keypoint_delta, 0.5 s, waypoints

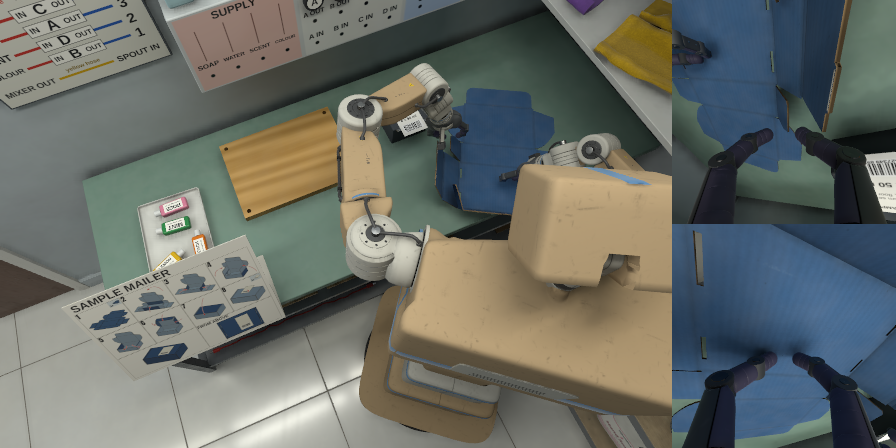R 463 1152 603, -23 93 28, -97 -19 -16, 17, tips 0 -16 144, 0 18 147. L 283 1075 705, 36 92 17, -93 35 12, 25, tips 0 21 146, 0 -20 147. Base. Camera 1173, -4 93 38, 100 4 0

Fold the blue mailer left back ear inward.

R500516497513504499484497494t500484505i500500500 L516542509498501502506497501t500501500i500499500 B500500500
